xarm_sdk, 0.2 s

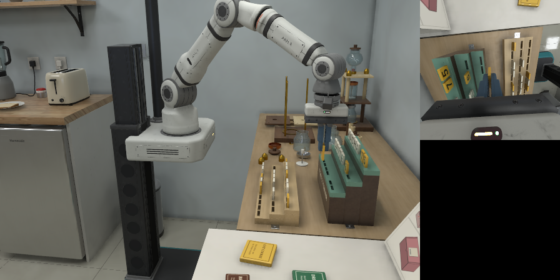R 574 -349 222, 0 0 -100, -100 0 0, 5. Base. Camera 445 -1396 577, -18 93 -31, 98 18 -3
arm.set_servo_cartesian([573.7, -349.3, 221.8, 179.9, 0.0, -89.8])
arm.set_gripper_position(39)
base.move(0.0, 0.0, 0.0)

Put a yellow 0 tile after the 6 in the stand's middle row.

arm.set_servo_cartesian([624.4, -356.0, 227.5, 180.2, -0.1, -89.9])
arm.set_gripper_position(0)
base.move(0.2, 0.0, 0.0)
